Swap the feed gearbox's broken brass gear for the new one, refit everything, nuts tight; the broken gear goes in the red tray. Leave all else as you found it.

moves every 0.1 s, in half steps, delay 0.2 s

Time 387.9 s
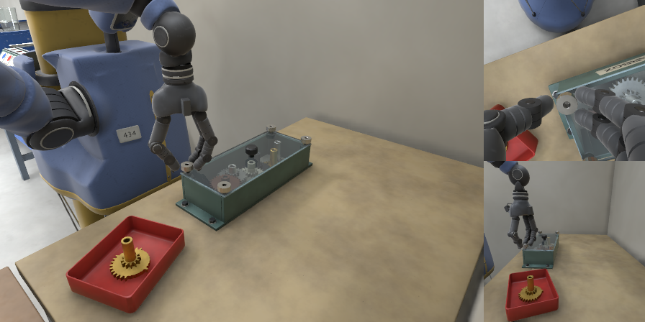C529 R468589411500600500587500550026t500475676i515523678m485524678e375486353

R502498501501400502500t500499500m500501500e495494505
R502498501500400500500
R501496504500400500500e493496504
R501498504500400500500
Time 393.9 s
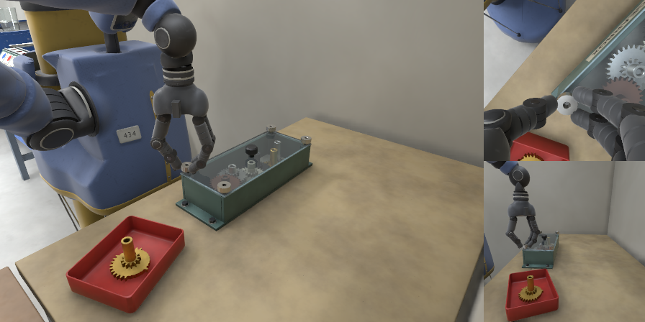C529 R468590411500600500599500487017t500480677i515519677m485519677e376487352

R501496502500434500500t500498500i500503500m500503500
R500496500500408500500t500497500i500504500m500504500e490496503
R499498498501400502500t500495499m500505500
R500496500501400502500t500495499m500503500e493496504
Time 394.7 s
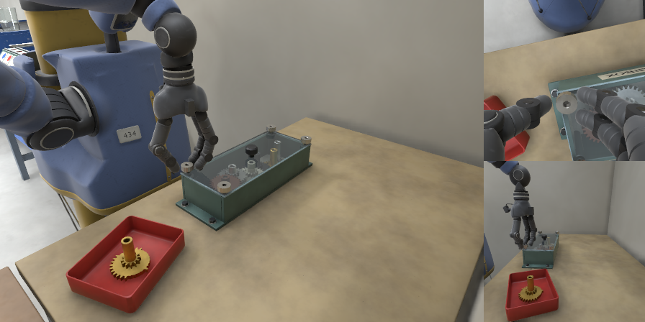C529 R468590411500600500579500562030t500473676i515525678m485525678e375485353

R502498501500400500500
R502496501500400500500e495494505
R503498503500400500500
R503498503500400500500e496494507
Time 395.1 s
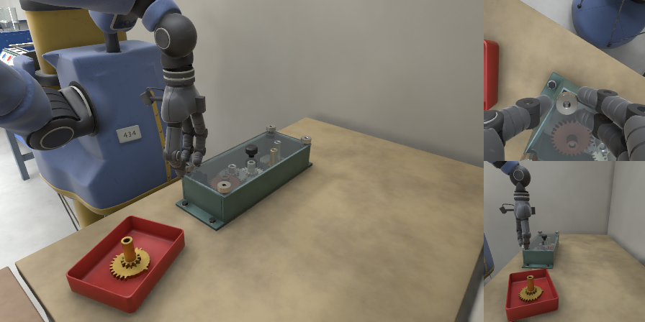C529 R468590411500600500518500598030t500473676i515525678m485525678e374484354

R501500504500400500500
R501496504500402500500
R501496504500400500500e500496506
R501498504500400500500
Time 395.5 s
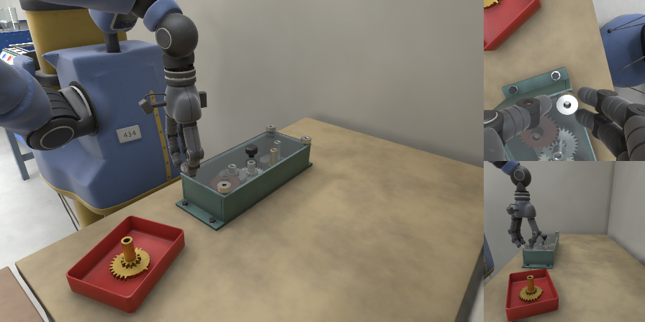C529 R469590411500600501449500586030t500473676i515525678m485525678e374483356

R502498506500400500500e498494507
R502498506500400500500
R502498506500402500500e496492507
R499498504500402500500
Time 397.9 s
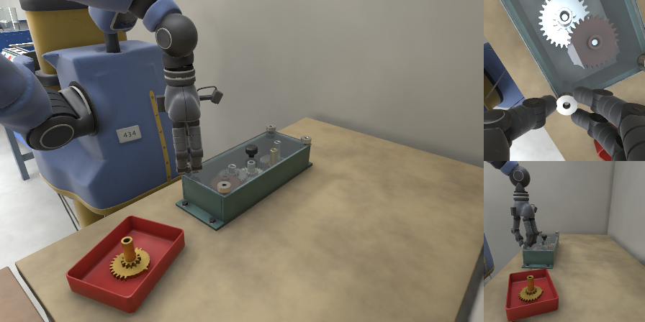C529 R468590412500600500521500402018t500480677i515520678m485520678e372477362

R502498501498600499500t500513495m500493497e502508491
R502498501499602498500t500512495m500492497
R502498499499602498500e501510489
R502498499500602500500
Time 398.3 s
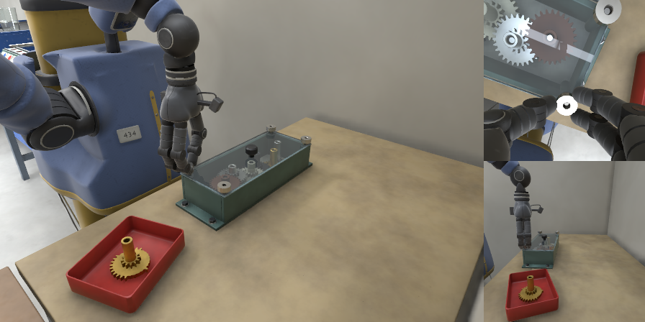C529 R469590412500600500451500413017t500480677i515519678m485519678e373478361

R500498500498600501500e502508491
R500498500498600501500
R500498500498600501500e498506492
R499498498499600498500
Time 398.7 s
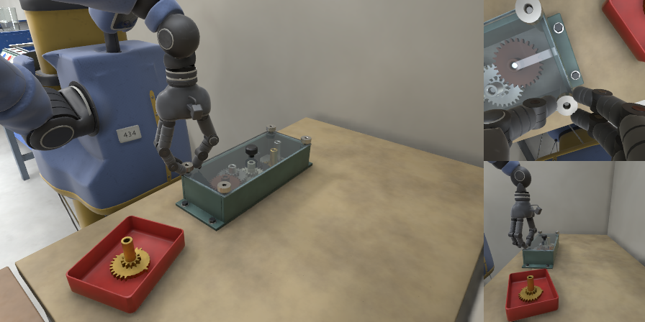C529 R469590412500600500409500459017t500480676i515519678m485519678e374480359

R498498501499600498500e497512488
R498498501500598500500
R498498501500600500500e500508492
R498498501498600501500
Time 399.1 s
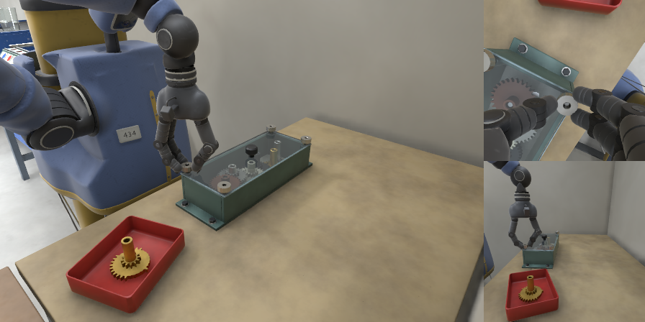C529 R469590411500600500408500539017t500480676i515519678m485519678e374482357

R496498501498600501500e498508492
R498498501500598500500
R497498503499600498500e496510491
R497498503498600499500
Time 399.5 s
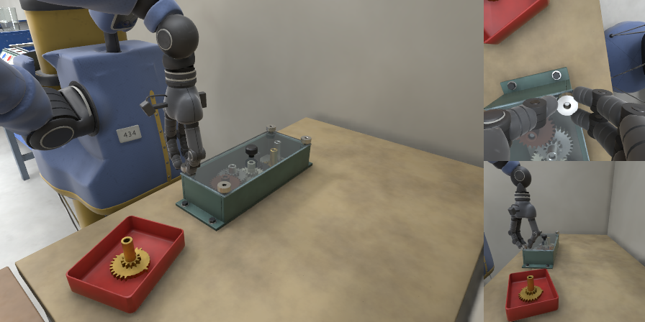C529 R469590411500600500448500586017t500480676i515519678m485519678e374483356

R497498503498600501500e500506494
R497498505500600500500
R497498505500600500500e498508492
R499498504500600500500
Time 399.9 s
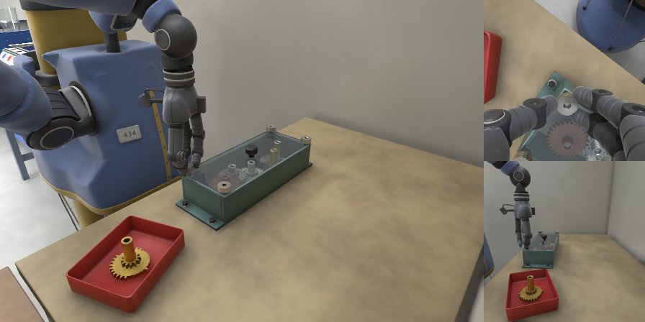C529 R468590410500600500518500598017t500481676i515519678m485519678e374484354

R499498504498600501500e500506494
R499498504498600501500
R500498506498600501500e502508491
R500498506499600498500e500508492
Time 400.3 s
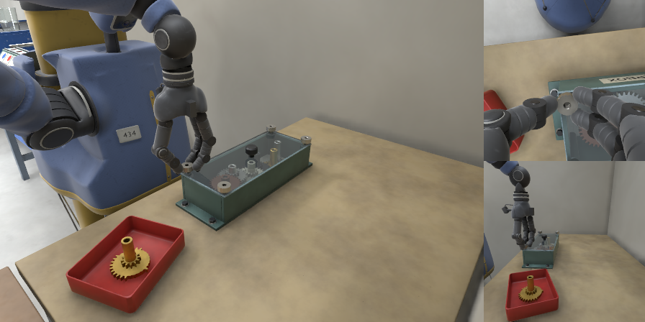C529 R468590411500600500584500554017t500480676i515519678m485519677e375485353

R500498506499600498500
R501498504500584500500t500507498i500496499m500495499e500508494
R501498504500546500500t500501500i500499500m500499500
R501496504500498500500t500499500i500501500m500501500
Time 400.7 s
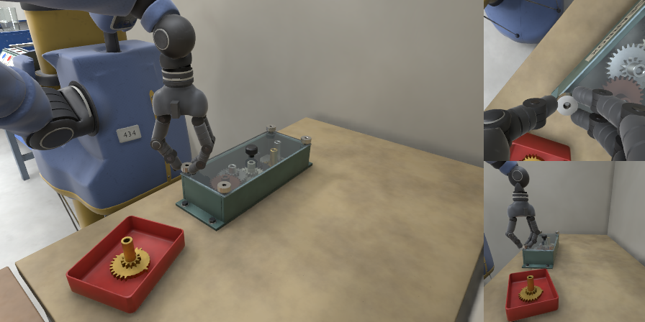C529 R468590411500600500599500486017t500480676i515519678m485519677e376487352

R500496500500448500500t500498500i500503500m500503500
R500496500500414500500t500497500i500504500m500504500e492498502
R500496500500400500500t500497500i500504500m500504500
R501496502500400500500i500502500m500502500e493496504
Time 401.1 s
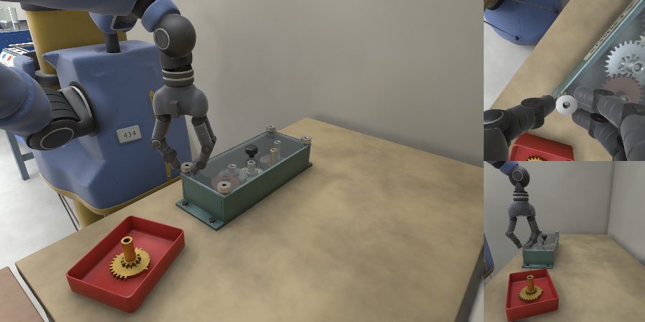C529 R468590411500600500600500498022t500477677i515522678m485521678e376487352

R500498500501400502500t500497500i500501500m500501500
R502498499500400500500i500501500m500501500e495496505
R502498501500400500500
R501498502500400500500m500501500e495496505
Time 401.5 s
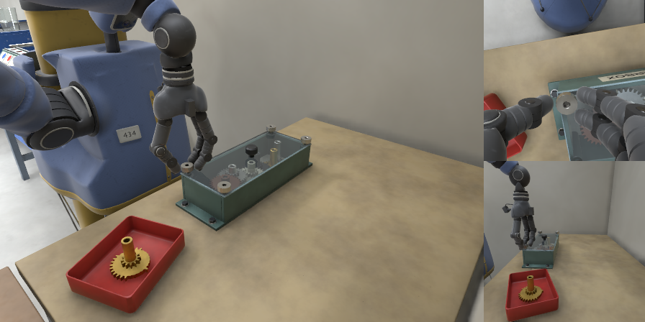C529 R468590411500600500576500565028t500474677i515524678m485524678e375486353

R501498502500400500500
R502498501500400500500e497496505
R503498503500400500500
R503498503500400500500e499496504
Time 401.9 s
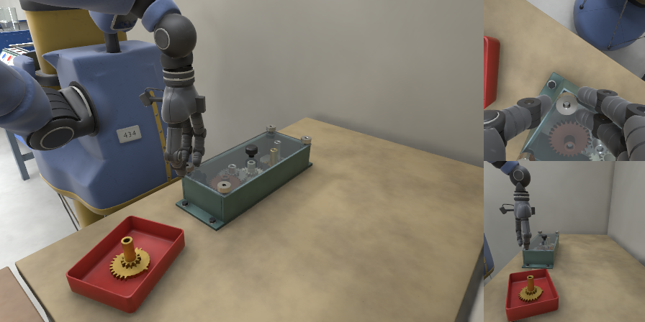C529 R468590411500600501514499599030t500473677i515525678m485525678e374484354

R503498503500400500500
R503498503500400500500e498494507
R501498504500400500500
R502498506500400500500e496494507
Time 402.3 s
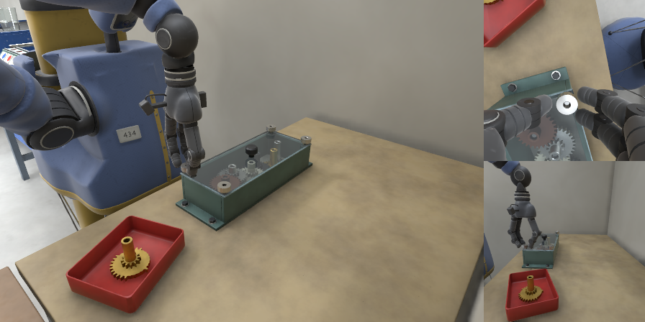C529 R469590411500600501445500583030t500473677i515525678m485525678e374483356

R502498506500402500500
R502496506500402500500e495494505
R499496504500400500500
R499498504500400500500e495494505
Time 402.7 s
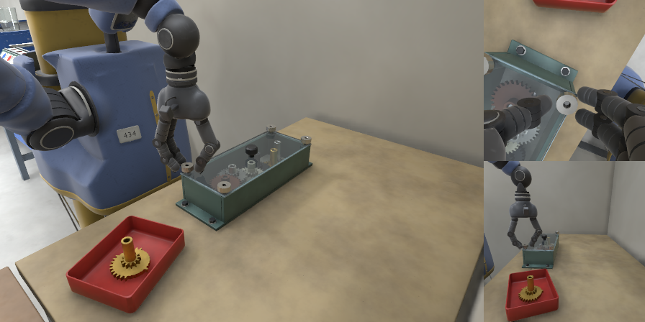C529 R469590411500600501403500526030t500473677i515525678m485525678e374481358

R499500504500400500500
R499498504500400500500e493494506
R497498505500402500500
R497496505500402500500e493494506
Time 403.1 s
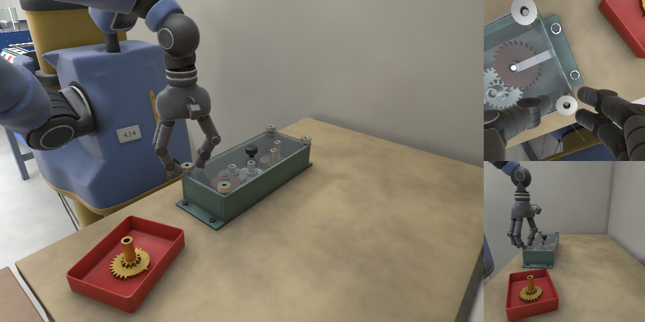C529 R469590412500600500411500455030t500473677i515525678m485525678e374480359

R497498505500400500500
R499498504500400500500e493496506
R499498502501400502500t500503500i500498500m500498500
R497498503501400502500t500506500i500495500m500495500e491496506
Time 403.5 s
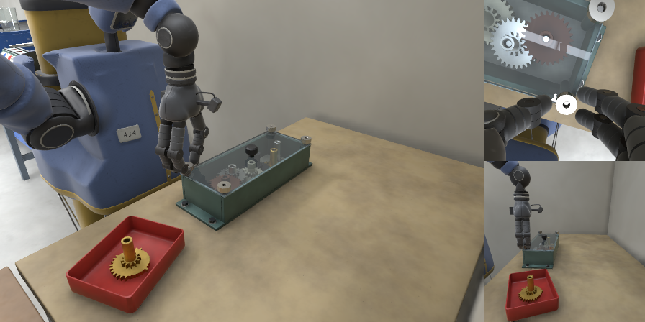C529 R469590412500600500462500407030t500473677i515525678m485525678e373478361

R497500503500400500500
R499500502500418500500t500506500i500495500m500495500e492498502
R501498502500456500500t500501500i500495500m500495500
R501498502t500503499i500498500m500499500
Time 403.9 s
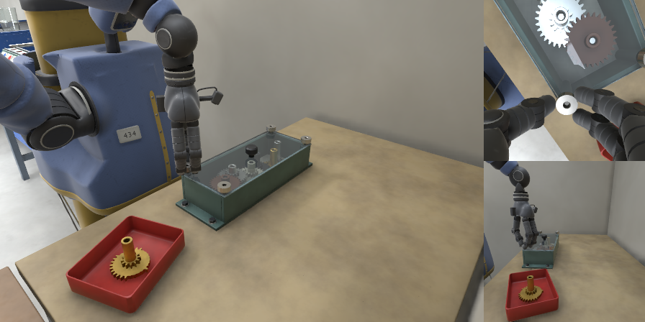C529 R468590412500600500532500405021t500478677i515522678m485521678e372477362

Rt500507497i500496498m500497498
Rt500510496i500495497m500495498
hold
R501496502500504500500t500510496i500494498m500494498
R501496502500536500500i500493498
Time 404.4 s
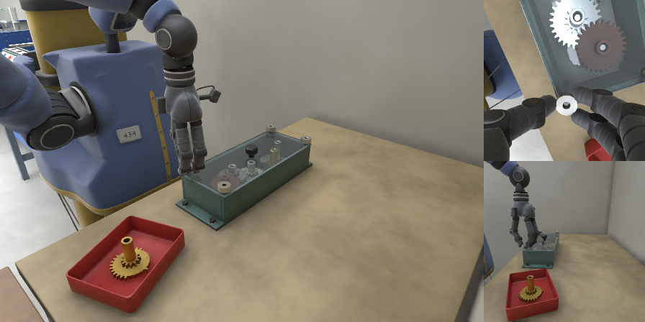C529 R468591412500600500543500410018t500479677i515520678m485519678e371477363

R501496502500572500500t500512496i500492498m500493498e502506491
R502496501500594500500i500491497m500492497
R503496503498600499500t500513495e502506491
R502496501498602499500
